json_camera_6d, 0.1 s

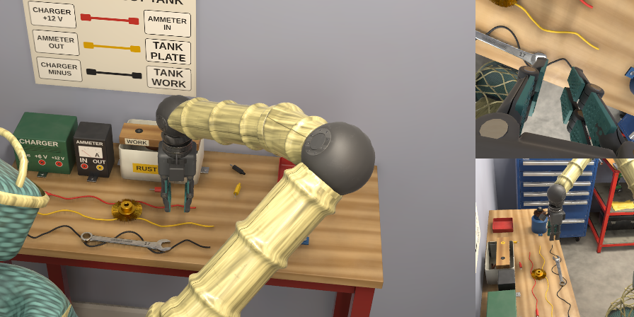R -135 90 1775, -4 77 64, 100 2 4, 30. Camera 2111, 3 -78 -63
{"arm": {"position": [-0.135, 0.090, 1.775], "rotation": [-0.021, -0.636, 0.771, 0.999, 0.020, 0.044], "gripper": 0.030}}

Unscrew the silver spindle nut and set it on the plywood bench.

{"arm": {"position": [-0.097, 0.078, 1.769], "rotation": [0.458, -0.552, 0.697, 0.888, 0.315, -0.335], "gripper": 0.030}}
